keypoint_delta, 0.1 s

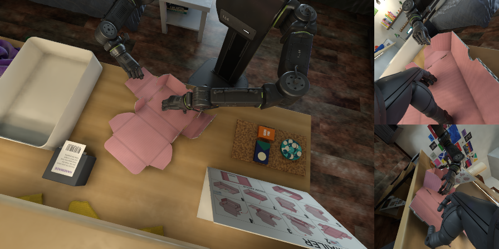R -184 683 443, 11 96 -27, 75 -26 -61, 22, tips 14 14 92, 14 62 91, 5 37 62, -8 34 55, -18 33 50. L -7 697 300, -4 100 -7, 93 1 -36, 77, tips 11 6 104, 17 -84 105, 3 -83 104, -11 -85 102, -23 -83 88. Base. Camera 711, 6 95 31, 100 -6 0

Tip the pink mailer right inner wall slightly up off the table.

R510485490513496492490503510t500504498i500500500m500500500r499500500l500500500 L499510499500499502509502499t501499500i500499500m500499501r500500500l500499499 B500500500
